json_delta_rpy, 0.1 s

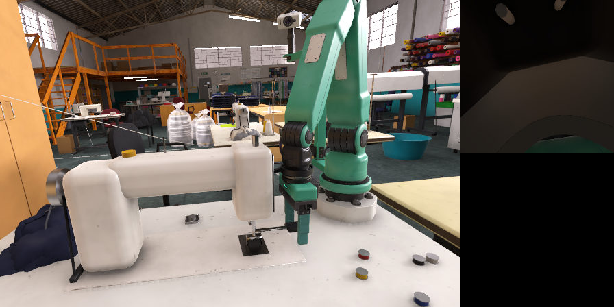R 202 149 804, 1 1 -100, 0 -100 -1, 72. Camera 390 651 1121, -9 -97 -24, -99 11 -6

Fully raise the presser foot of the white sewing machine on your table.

{}
